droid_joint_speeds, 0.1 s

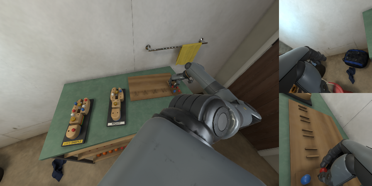R joints -45 47 46 94 91 -64 -51, 214 -679 57, -1 0 -100, 100 9 -1, 10, tips 16 33 123, 25 59 124, 6 60 125, -13 41 61. L joints -10 63 45 133 75 -98 20, 414 442 357, 0 0 -100, -100 0 0, 96, tips 17 13 122, 29 -106 123, 6 -107 125, -18 -107 121. Torso joints 659. Base. Head -52 50. Camera 97 -62 630, 39 -51 -77, -79 -61 0

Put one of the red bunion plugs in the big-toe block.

[-0.12, 0.13, -0.14, 0.66, -0.22, 0.22, 0.77, 1.00, 0.000, 0.000, 0.000, 0.000, 0.000, 0.000, 0.000, 0.000, 0.000, 0.000, 0.005, -0.016, 0.00, 0.01, -0.01, 0.01, 0.00, 0.00, 0.02, 0.00, 0.000, 0.000, 0.000, 0.000, 0.000, 0.000, 0.000, 0.000, 0.000, 0.000, 0.000, 0.000, 0.002, 0.000, 0.000, 0.00, 0.00, 0.00]
